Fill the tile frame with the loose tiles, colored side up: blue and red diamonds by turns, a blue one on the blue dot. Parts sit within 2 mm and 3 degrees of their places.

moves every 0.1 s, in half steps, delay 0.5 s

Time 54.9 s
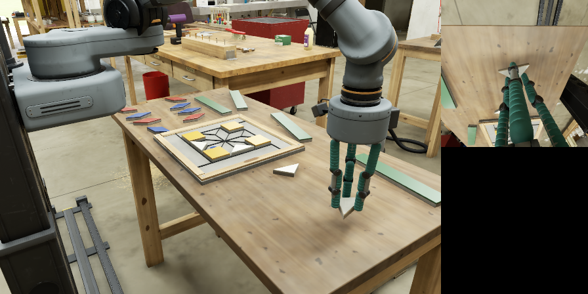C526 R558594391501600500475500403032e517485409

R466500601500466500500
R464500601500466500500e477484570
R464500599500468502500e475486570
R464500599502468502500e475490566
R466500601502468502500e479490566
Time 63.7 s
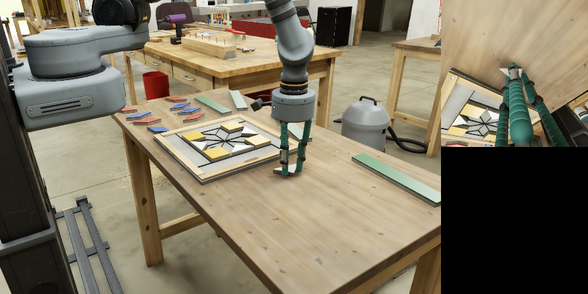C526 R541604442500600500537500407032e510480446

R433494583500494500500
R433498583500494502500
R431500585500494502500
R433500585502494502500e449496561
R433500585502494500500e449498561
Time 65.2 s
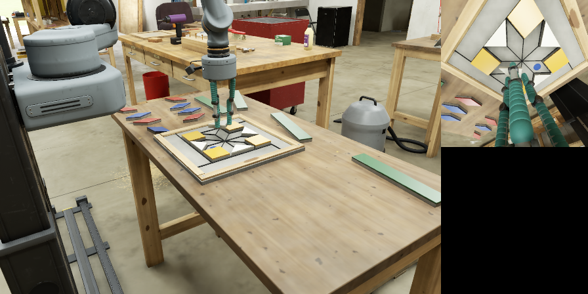C526 R496593498500600500549500413032e475465488

R500510500
R502506500
hold
R500502500
hold
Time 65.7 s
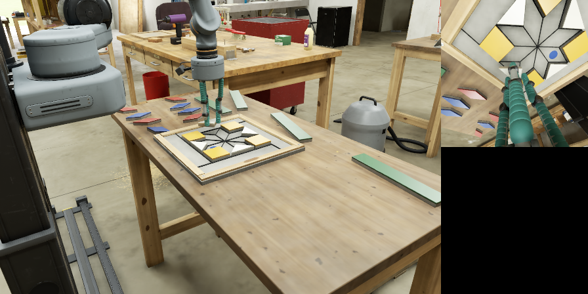C526 R488596507500600500551500414032e470467496

hold
hold
R500502498
R502504498
R502508498
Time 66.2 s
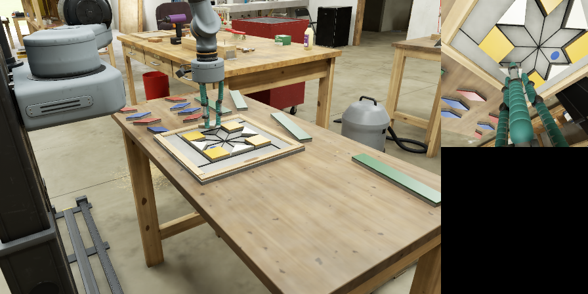C526 R488598507500600500551500414032e471469496

R500508500
R500508502
R500508502
R500508500
R500508500
R500508500
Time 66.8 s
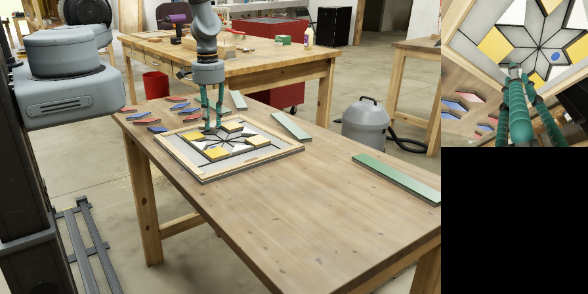C526 R488599507500600500551500414032e472469496

R500508500
hold
R500502500500498500510
R500502500500498500507
hold
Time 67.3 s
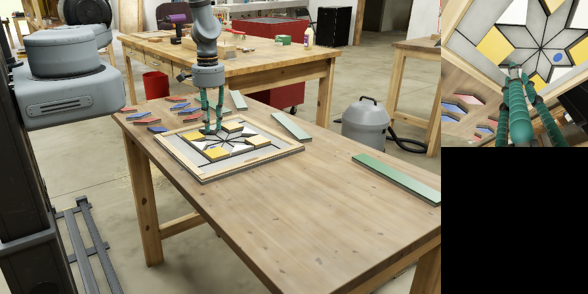C526 R488601507500600500551500414032e473471497

hold
hold
hold
R502486500
R508472500
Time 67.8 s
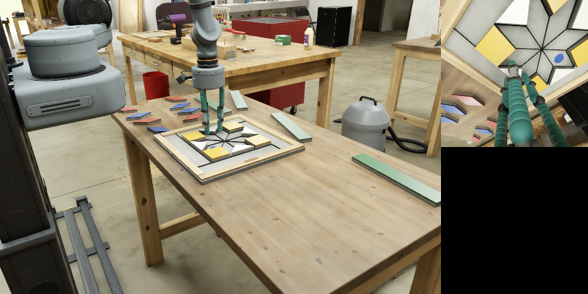C526 R488602507500600500552500415039e473472497

R528468504500498500500
R550474507500494500535
R576482511500492500500
R594488515500492500500
R606492516500490500500
R610496518500490500500
R612500518502490500500
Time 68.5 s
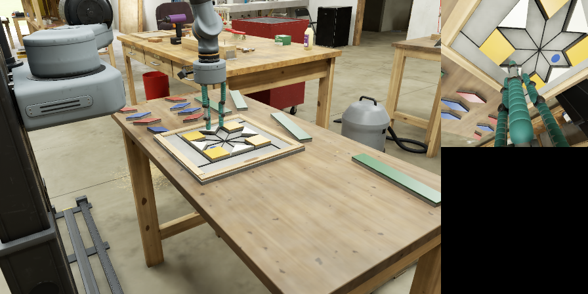C526 R491598508500600500553500415039e473469496

R612502518502490500500
R610502516502490498500
R604506516502492498500
R588512515502492498500
R572518513502492498500
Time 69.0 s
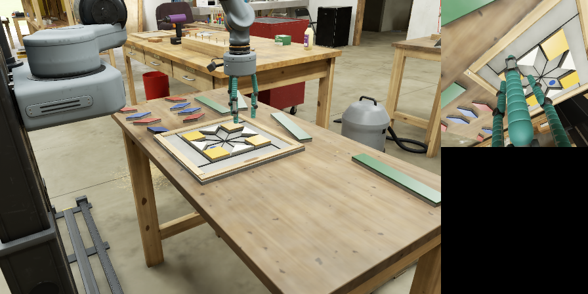C526 R516594512500600499560500420071e486474494

R552520509502494498500
R534520507502496498500
R516514506
R506508502
R502504502
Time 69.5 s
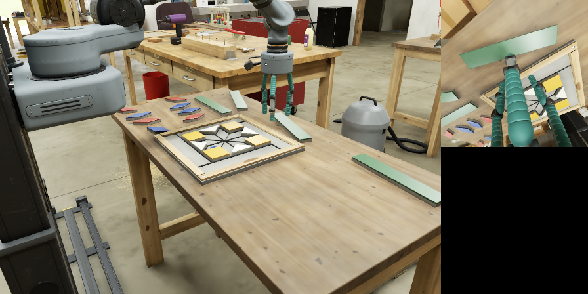C526 R543596516499600499566500425074e502489492

hold
R500500500
hold
hold
R502510500
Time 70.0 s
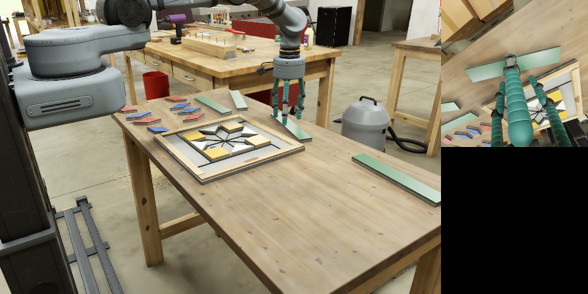C526 R551600518499600500569500428074e507499491

R504520502
R504522502
R502518502500498498483
R500510500
R498504500500500500500
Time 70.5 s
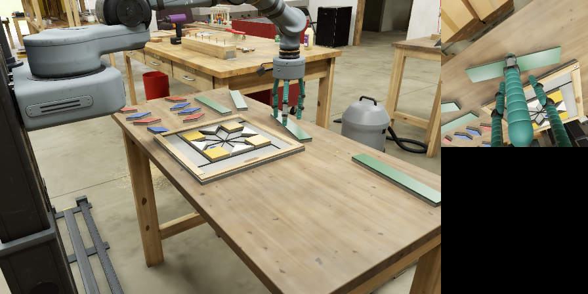C526 R551600518500600500569500428074e507499491

hold
hold
hold
hold
hold
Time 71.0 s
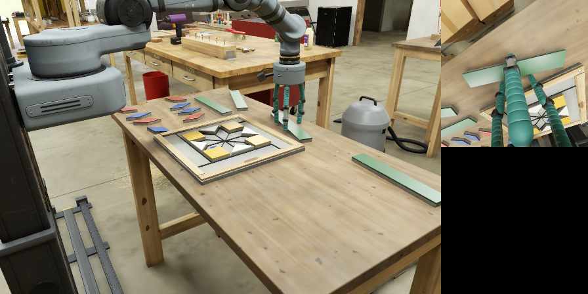C526 R552605518500600500569500428071e508502491

R498480498
R494458496500498500500
R484446488500494500500
R466448475500488500500e474430494
R451462463500484500500
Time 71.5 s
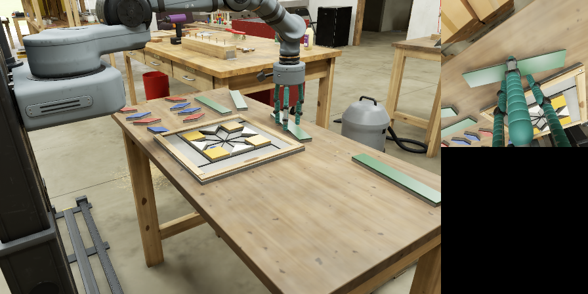C526 R552605518500600500569500428062e508503491

R437476455498482500500
R433488451498480502500
R433496451498480502500
R441502457498482502500
R451506467498484502500
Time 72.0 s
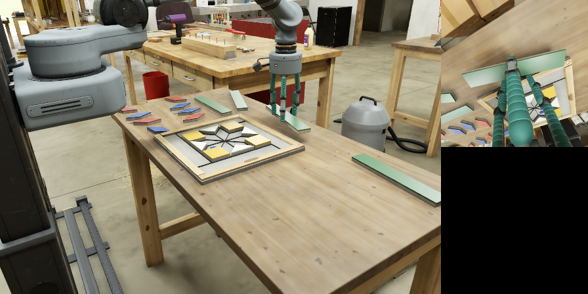C526 R547595515501600501574500432062e505490490

R468508476498486502500
R480510484500492502500
R492510492500496500500
R498510498
R500508500
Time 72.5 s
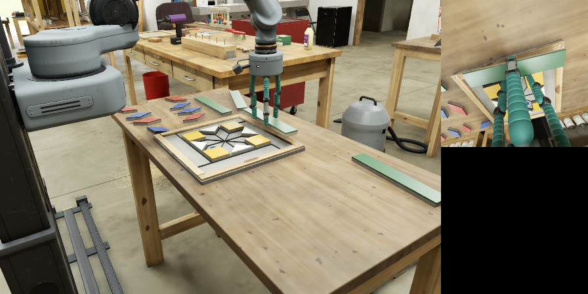C526 R531593502501600501585500447062e496475486

R500506500
hold
hold
hold
hold
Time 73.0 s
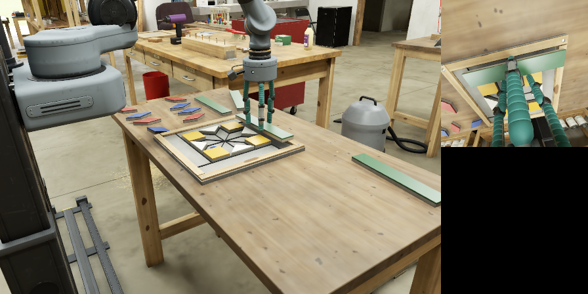C526 R527596499500600500588500452062e495474485

R500502500
R500506500
R500506500
R500506500
R498506500
R498508500
R500508500
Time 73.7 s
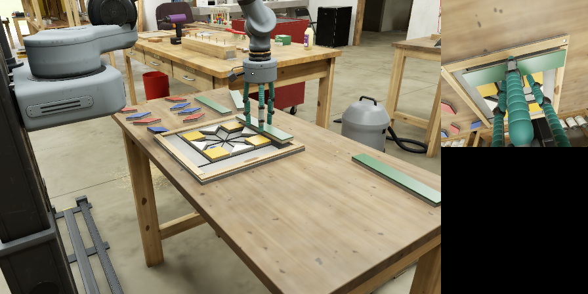C526 R527598499500600500588500452062e496475485

R500504500
R500500500
R500500500500500500510
R500500500500500500506
hold
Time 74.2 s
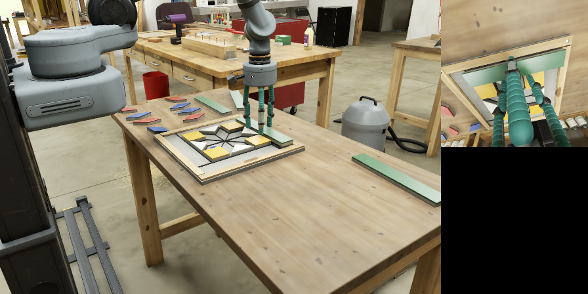C526 R527600499500600500588500452062e496477486

hold
hold
hold
R500484500
R500470500
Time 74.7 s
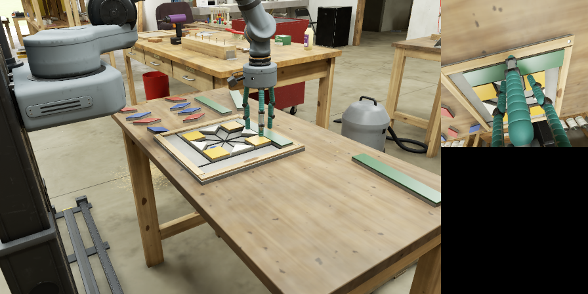C526 R527601499500600500588500452068e497478486

R498464500
R498470500
R500482500
hold
hold
hold
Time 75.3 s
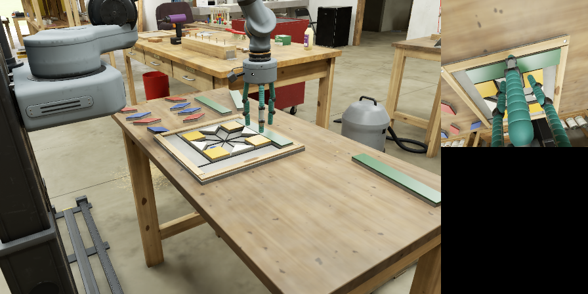C526 R527597499500600500587500452068e496475485

B500499500
B500491500
B500477500
B500461500
B500450500
B500445500
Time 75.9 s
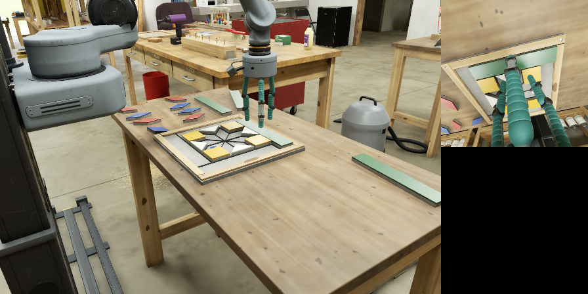C526 R527593499500600500588500452068e494472485

B501447500
B501455500
B500468500
B500484500
hold
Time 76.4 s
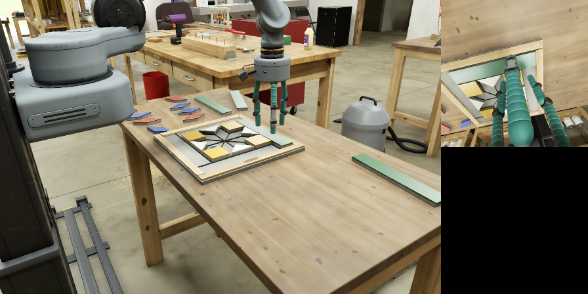C526 R536593484500600500588500452068e502472472

hold
hold
hold
hold
hold
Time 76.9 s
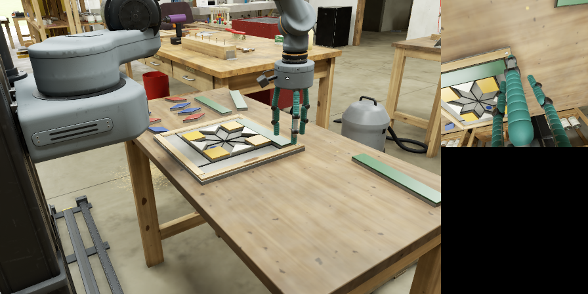C526 R546593468500600501587500452068e513472454

hold
hold
hold
R514502490500500500507
R528504480500502500500
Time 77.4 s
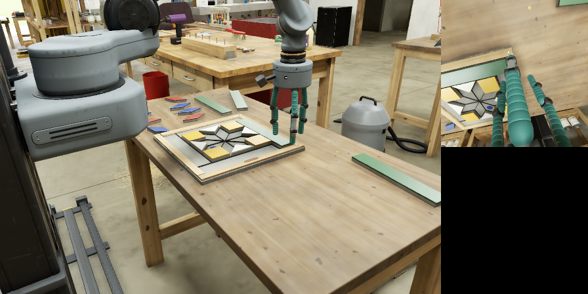C526 R545593469500600500588500452068e512472455

R549504465500504500500
R565504453500506500500
R577502443
R583502439500504500500
R589502437500506500500
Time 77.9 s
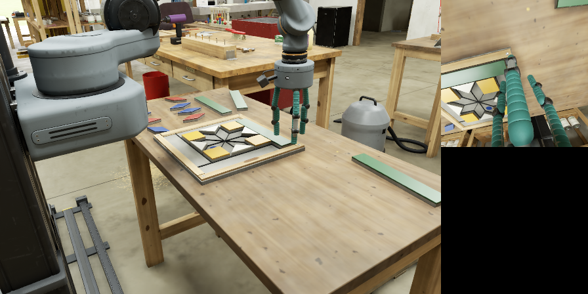C526 R547594468500600500587500452070e513473454

R589502437
R589500437500504498500
R587500437502506498500
R585502439
R581506443500504498500
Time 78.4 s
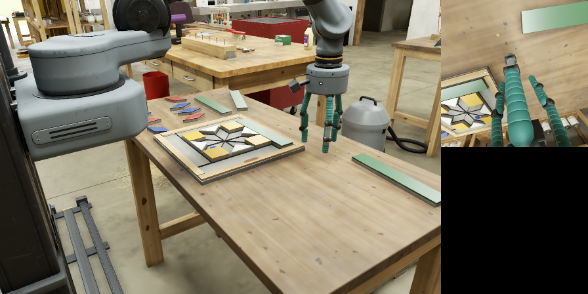C526 R566594454500600500585500448075e525478444

R569512451500506498500
R557518461
R542520473500502498500
R528520484500502498500
R514516494
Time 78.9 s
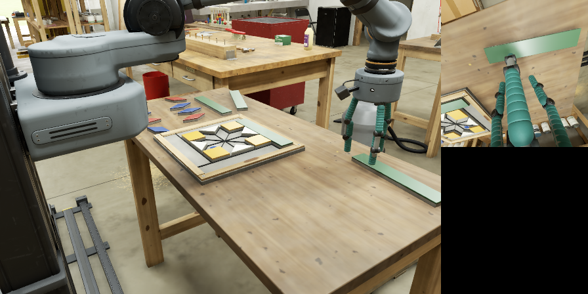C526 R590595438499600500583501444075e539490430

R506510498
hold
hold
hold
R502510502
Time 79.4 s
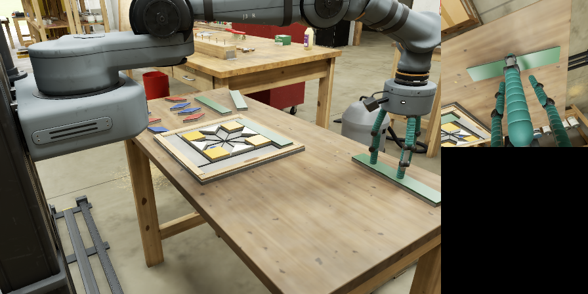C526 R601600429499600500581500442075e546507420

R502520502
R500522502
R500516500500500500483
R500510500
hold
R502502500
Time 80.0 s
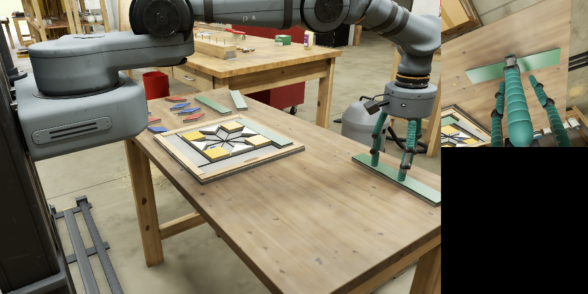C526 R602601430500600500581500442075e546509420

hold
hold
hold
hold
R498480502
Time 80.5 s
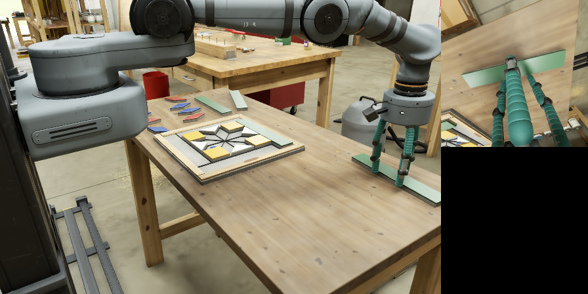C526 R602605430500600500581500442063e547514419

R494458504500504498500
R478444508500512498500
R456448515500522500500
R436462523500530502500e461420535
R420476527500536502500e449430541
R410486531498538502500e445438543
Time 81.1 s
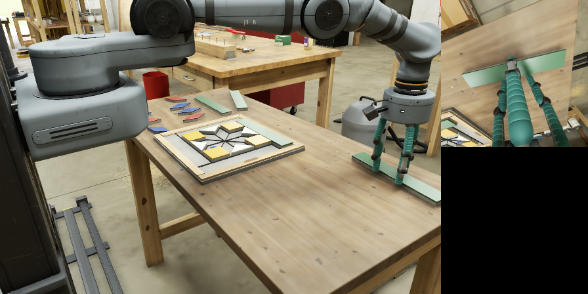C526 R602603430500600500581500441062e546512420

R405492533498540502500
R406496531500538502500
R406498531500538502500
R407498533500538502500
R407498533500538502500
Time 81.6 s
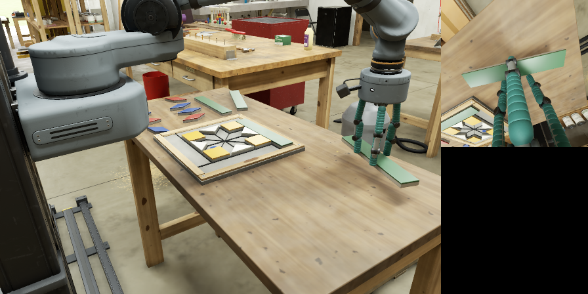C526 R587593435501600501563500423062e538489427

R407498533500538502500
R407498533500538502500
R409498533498538502500
R407498533500538502500
R407498533500538502500
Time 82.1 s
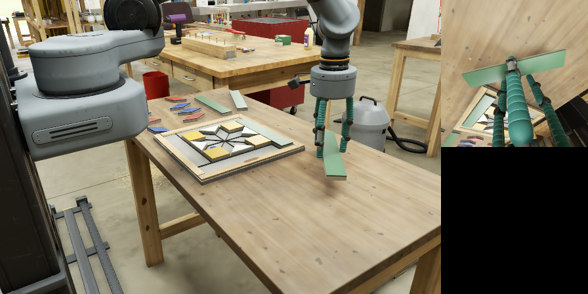C526 R561593444501600501531500405062e522476437

R406498531500540502500
R412500531500538502500
R416502531500538502500
R426506527500536502500
R440508521500532502500
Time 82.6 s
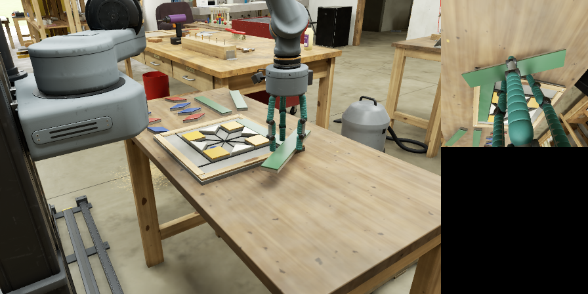C526 R536593452501600501495501400062e507469444

R458508513500524502500
R474508508500516502500
R490510504
R498510500498502500500
R500508500e498510504
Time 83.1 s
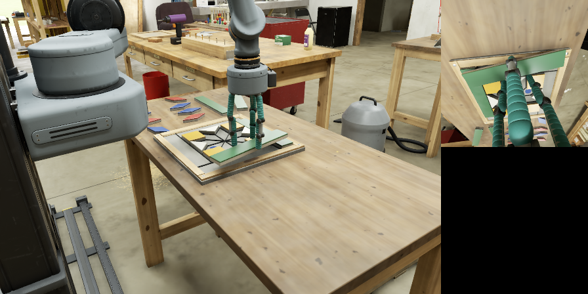C526 R514594460501600500461501408062e492466451

R500506500e492506500
Re498504500
R500498500
hold
hold
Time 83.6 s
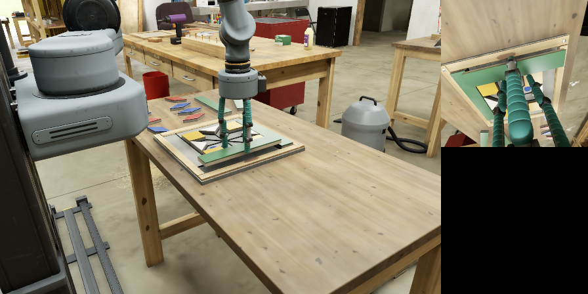C526 R509597462500600500452500412062e490467454

hold
R500500500
R500504500
R500506500
R500506500
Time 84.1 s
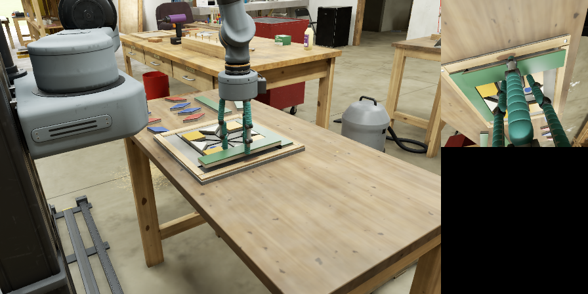C526 R509598462500600500452500412062e490468454

R500506500
R500506500
R500506500
R500506500
hold
R500502498502500500510
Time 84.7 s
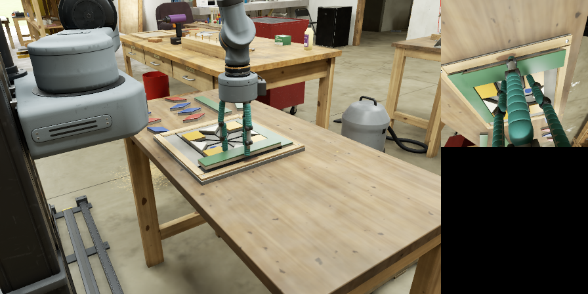C526 R509599462500600500452500412062e491470455

R500500498502500500506
R498500498
hold
hold
hold
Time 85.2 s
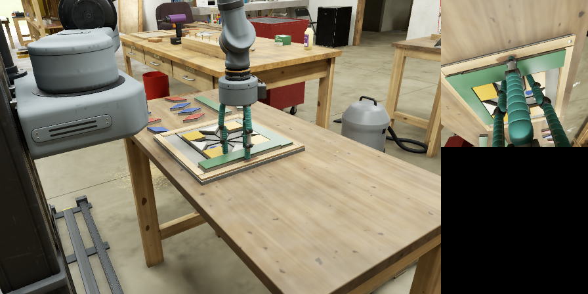C526 R509601462500600500452500412062e491471455

R500484500
R500470500498500500500
R500464500
R500470500
R500482500
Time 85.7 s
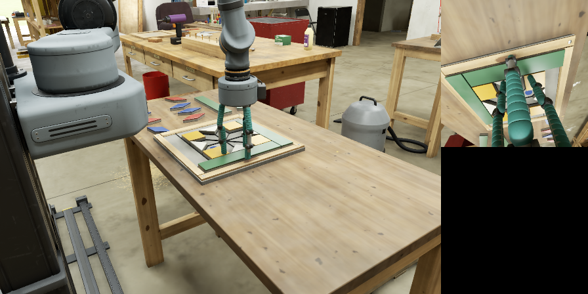C526 R509601462500600501452501412068e492471454

hold
hold
hold
B500502500
B500508500
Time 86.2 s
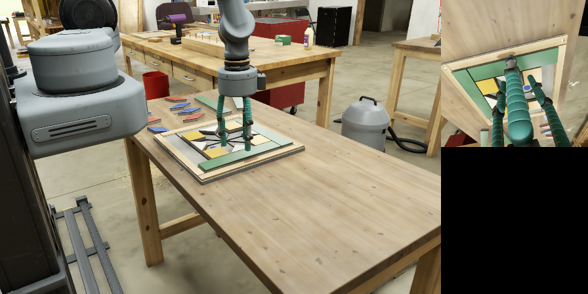C526 R509594462500600500452500412068e488466454

B499517500
B499526500
B500534500
B500542500
B500549499
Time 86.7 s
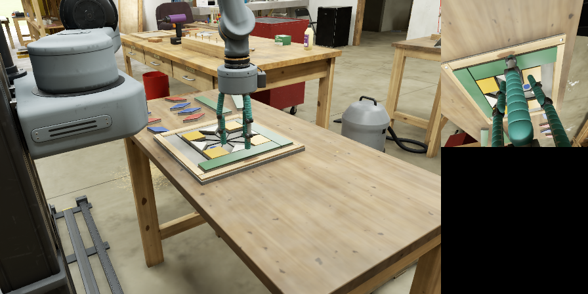C526 R509594462500600500452500412068e488465454

B500554499
B500559499
B500564500
B499568500
B499570500
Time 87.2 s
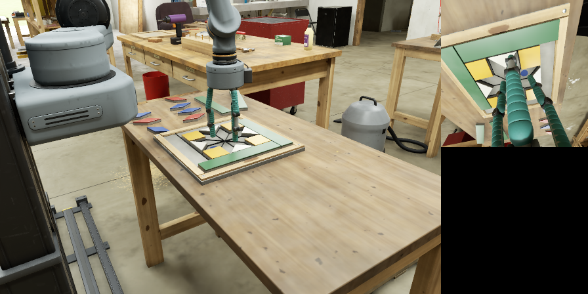C526 R500594477500600500452500412068e480465467

B500570499
B500570499
B499570499
B499566500
B500563500
